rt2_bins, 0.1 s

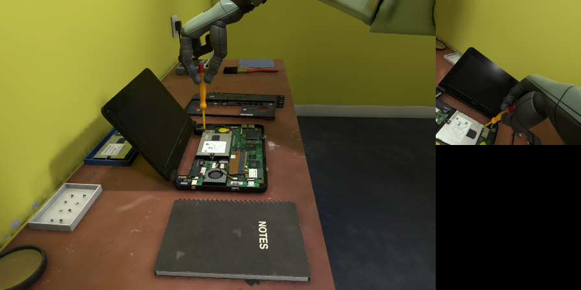R 374 505 161, 3 8 -100, 5 100 8, 3, tips 20 45 148, 31 66 149, 7 69 149, -14 52 67. Camera -289 379 359, 86 13 -49, 13 -99 -4

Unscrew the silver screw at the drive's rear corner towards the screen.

0 128 128 128 128 128 153 255 128 128 128 128 128 128 128 128 128 128 128 128
